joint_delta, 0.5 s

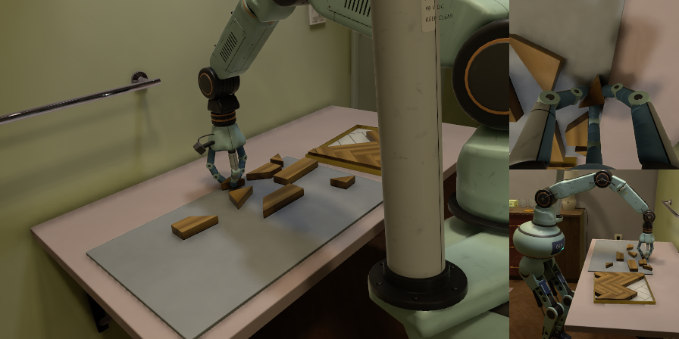R joints -16 57 68 -3 47 21, 581 173 30, 0 0 -100, 100 -5 0, 24, tips 0 -18 146, 18 11 146, -18 10 146. Torso joints 268. Base. Camera -357 463 478, 86 -32 -40, -39 -92 -9

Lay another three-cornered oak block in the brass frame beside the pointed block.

R508457533502509485485t500503498i496497499m504498499 B500500500
